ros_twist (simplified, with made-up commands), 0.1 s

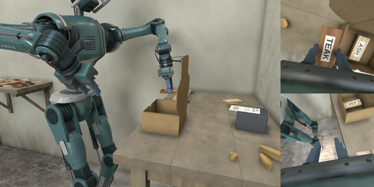R 337 -340 201, -4 71 -70, 100 6 1, 38. L 486 98 126, 18 2 -98, 13 -99 0, 48. Base. Camera 747 -858 346, -40 89 -23, 91 41 -1

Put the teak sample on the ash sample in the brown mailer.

right_twist: {linear: {x: 0.000, y: 0.000, z: 0.000}, angular: {x: 0.00, y: 0.00, z: 0.00}}
right_gripper: {position: 0.038}
left_twist: {linear: {x: 0.026, y: -0.242, z: 0.001}, angular: {x: 0.04, y: 0.01, z: -0.19}}
left_gripper: {position: 0.038}
cmd_vel: {linear: {x: 0.000, y: 0.000}, angular: {z: 0.00}}
